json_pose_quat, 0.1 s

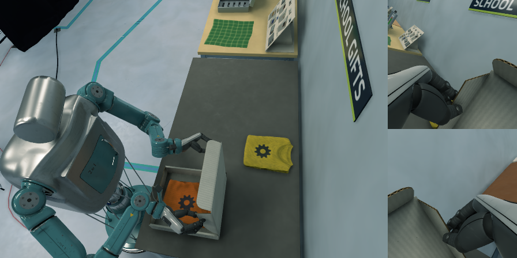R 598 -141 291, 82 44 -38, 47 -88 0, 0, tips 15 42 123, 21 58 127, 4 56 126. L 594 139 292, 89 -26 -37, -28 -96 -1, 0, tips 16 -41 123, 24 -55 127, 4 -54 126. Base. Camera 755 -371 1230, -23 53 -82, 97 22 -13
{"right": {"position": [0.598, -0.141, 0.291], "rotation": [0.136, -0.805, -0.201, -0.542], "gripper": 0.000, "thumb": [0.015, 0.042, 0.123], "index": [0.021, 0.058, 0.127], "middle": [0.004, 0.056, 0.126]}, "left": {"position": [0.594, 0.139, 0.292], "rotation": [0.076, 0.818, -0.120, 0.558], "gripper": 0.000, "thumb": [0.016, -0.041, 0.123], "index": [0.024, -0.055, 0.127], "middle": [0.004, -0.054, 0.126]}, "base": [0.000, 0.000, 0.000]}

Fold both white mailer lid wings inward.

{"right": {"position": [0.598, -0.129, 0.290], "rotation": [0.114, -0.811, -0.169, -0.548], "thumb": [0.013, 0.059, 0.115], "index": [0.020, 0.039, 0.120], "middle": [0.005, 0.052, 0.125]}, "left": {"position": [0.593, 0.128, 0.291], "rotation": [0.081, 0.819, -0.125, 0.554], "thumb": [0.017, -0.058, 0.116], "index": [0.020, -0.037, 0.119], "middle": [0.004, -0.046, 0.122]}}
